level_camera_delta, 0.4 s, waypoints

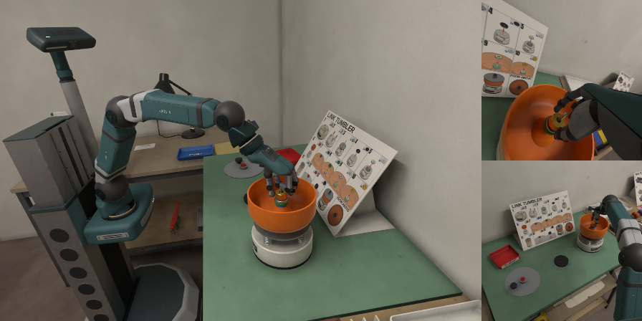R 74 384 580, 7 99 10, 83 0 -56, 13, tips 3 28 125, 27 68 125, 6 44 70. Camera 575, -4 44 90, 100 8 0

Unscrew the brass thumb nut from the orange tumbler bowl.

R500500500500500500493t514507498i488492498m500500500
